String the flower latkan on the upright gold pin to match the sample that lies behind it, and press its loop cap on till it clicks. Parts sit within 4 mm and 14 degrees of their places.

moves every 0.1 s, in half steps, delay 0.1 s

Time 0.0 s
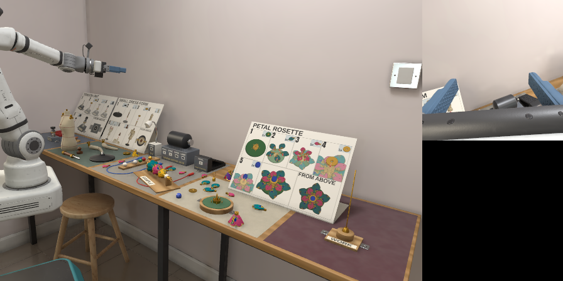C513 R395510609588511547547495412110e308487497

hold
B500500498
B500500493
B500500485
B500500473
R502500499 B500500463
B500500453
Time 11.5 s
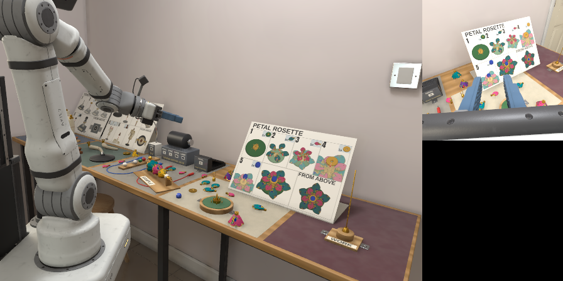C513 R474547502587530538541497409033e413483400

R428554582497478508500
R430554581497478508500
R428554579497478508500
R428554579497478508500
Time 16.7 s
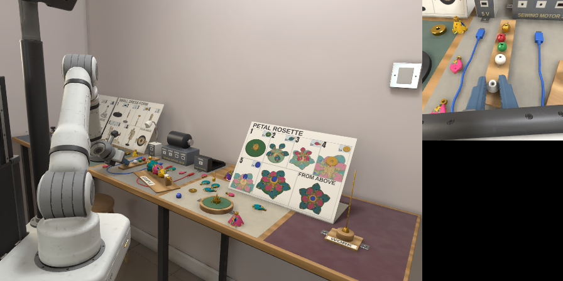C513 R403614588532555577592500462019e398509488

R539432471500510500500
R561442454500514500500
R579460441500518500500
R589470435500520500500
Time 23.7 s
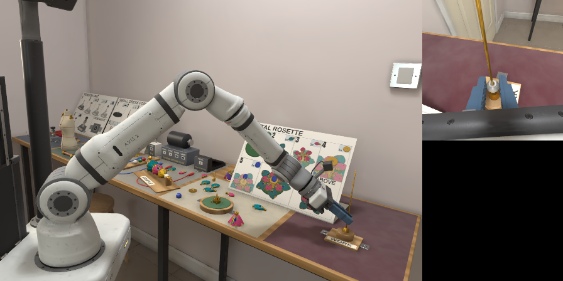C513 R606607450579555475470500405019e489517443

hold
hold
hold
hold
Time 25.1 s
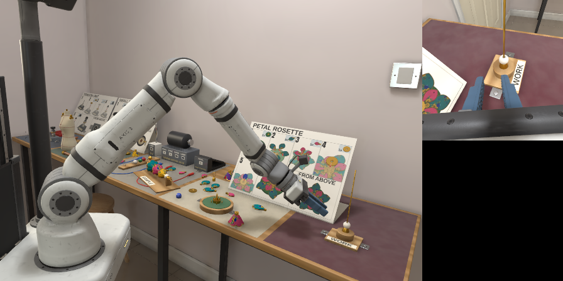C513 R589603462581555480476500403026e480509447

R433476594500480500500
R433476594500480500500
R433478594500480500500
R433476594501480502500
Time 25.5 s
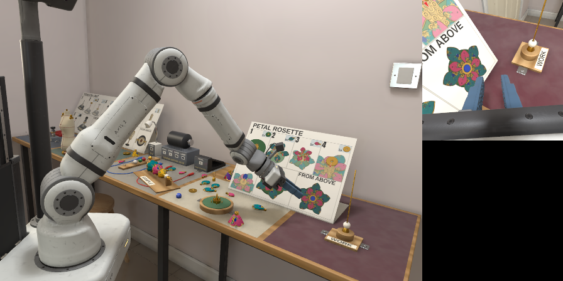C513 R575598482583555492490500400026e470503452

R433476594501480502500
R433476594500480500500
R433476594500480500500
R433476594500480500500
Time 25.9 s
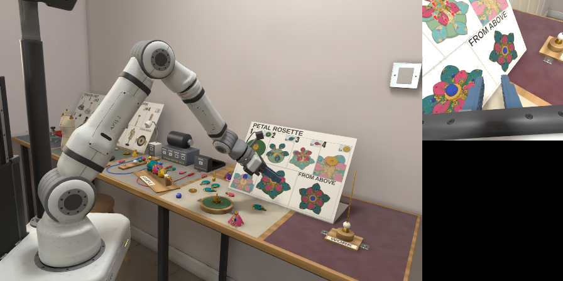C513 R561594501583555504505500400026e461498456

R432476592500480500500
R430478593500480500500
R433476594500480500500
R433476594500480500500
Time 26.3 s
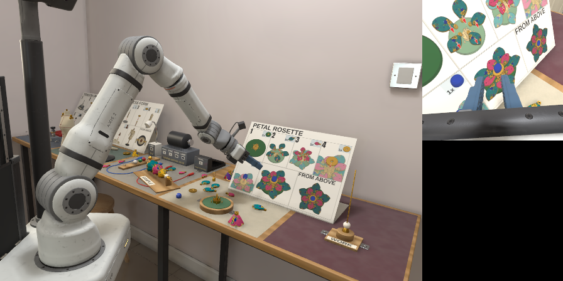C513 R547589521582555515519500402026e452496459

R433476594501480502500
R430476593503480500500
R432476595502480499500
R437482598500478500500
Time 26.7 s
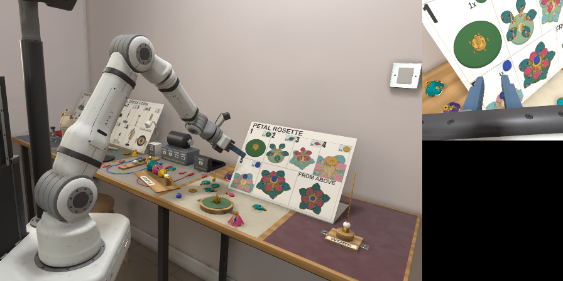C513 R532584540579555527532500405026e446495463

R450492603500476500500
R469510607500476500500
R490526610500476500500
R516544603500476500500
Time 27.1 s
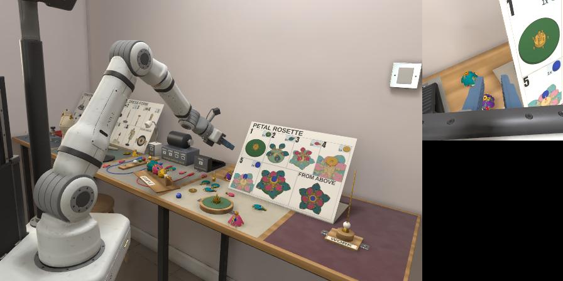C513 R523584562574555539547500412026e443498470

R534552593502478499500
R543558585502480499500
R542556578503482500500
R535548555501488502500
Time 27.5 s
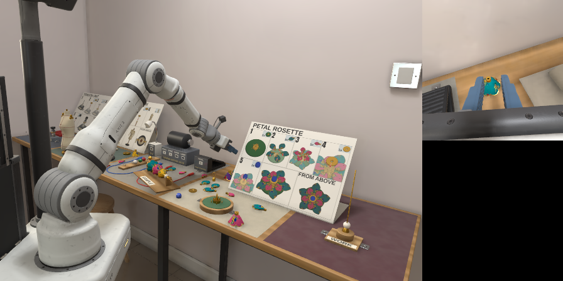C513 R530595582567555550560500420026e451511483

R525538531500494500500
R513520512
R505508503
hold
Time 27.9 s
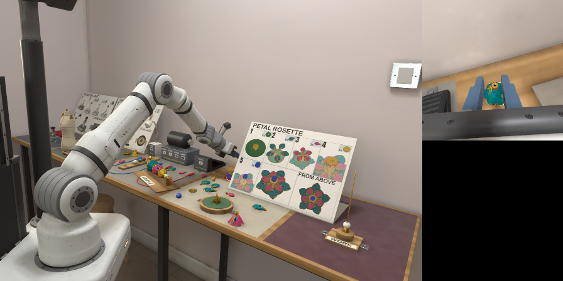C513 R534601588565555553563500422026e456520489

hold
R507512505
R512524508
R515534511
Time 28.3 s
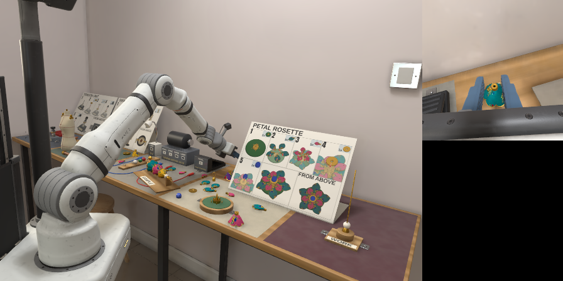C513 R535603588565555553563500423026e456520490

R515536511
R509530508
R505522503
R501510502
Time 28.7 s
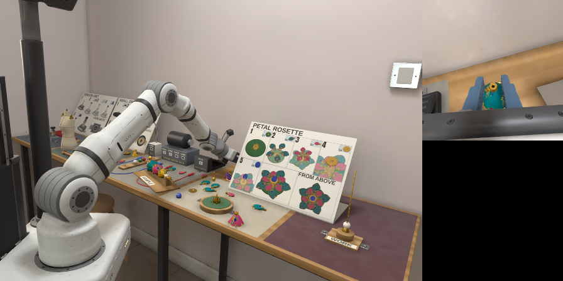C513 R537610590565555553563500423026e459526493

hold
R500500500
R499498498500498500482
hold
